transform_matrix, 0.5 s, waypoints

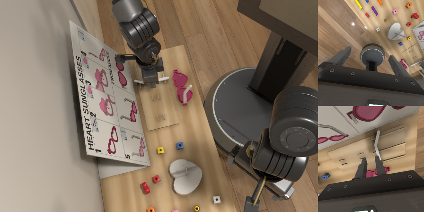R 436 -279 844, 0 1 -100, -66 -75 -1, 24. L 545 156 1049, 0 0 -100, 0 -100 0, 110. Base. Camera 744 122 1762, -25 -32 -91, -66 75 -8
right matrix: 0.748 -0.664 -0.001 0.436 -0.664 -0.748 0.013 -0.279 -0.009 -0.009 -1.000 0.844; gripper: 0.024
left matrix: 1.000 0.000 -0.001 0.545 0.000 -1.000 0.001 0.156 -0.001 -0.001 -1.000 1.049; gripper: 0.110
base: 0.000 0.000 0.000

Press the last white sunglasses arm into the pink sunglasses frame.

right matrix: 0.812 -0.583 -0.002 0.430 -0.583 -0.812 0.011 -0.303 -0.008 -0.008 -1.000 0.832
left matrix: 1.000 0.000 0.001 0.545 0.000 -1.000 0.000 0.158 0.001 0.000 -1.000 1.048
